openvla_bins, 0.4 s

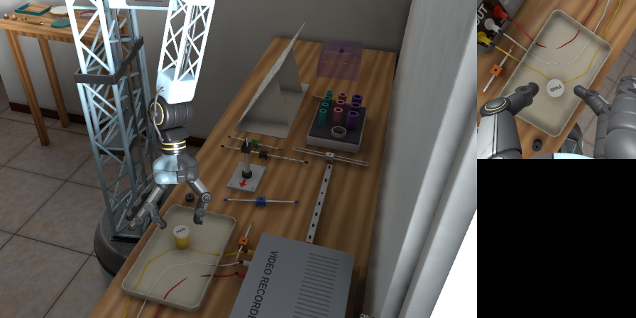R -150 153 1182, 5 97 25, -98 10 -19, 67, tips 0 -46 176, 30 119 162, 0 44 178, -30 124 157. Camera 937, 0 -79 -61

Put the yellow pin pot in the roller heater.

128 146 142 128 128 128 65 128 139 128 128 128 128 128 117 128 128 128 128
